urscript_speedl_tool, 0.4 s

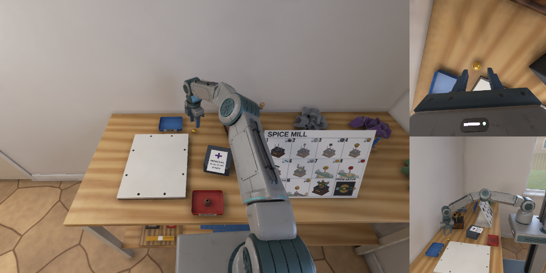R -52 726 736, 0 100 0, 56 0 -83, 44. Base. Head -3 49. Camera 801, 0 75 66, 100 0 0

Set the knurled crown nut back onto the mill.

speedl(in_tool([-0.004, -0.003, 0.011, 0.00, 0.00, 0.00]), a=5)
rq_move(152)
set_base([0.000, 0.000, 0.000])
set_head([0.00, 0.00])
